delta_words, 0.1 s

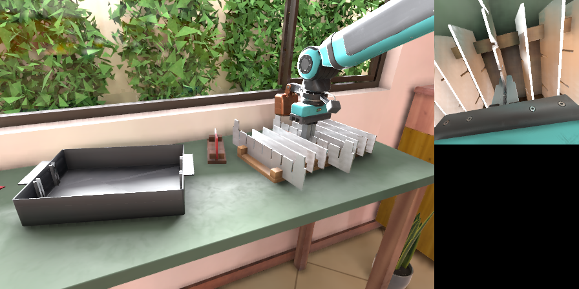R 260 306 695, 0 100 0, -88 0 -48, 3. Camera 1103, 0 41 91, 100 0 0

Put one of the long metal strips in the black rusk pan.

R up 11 close 3
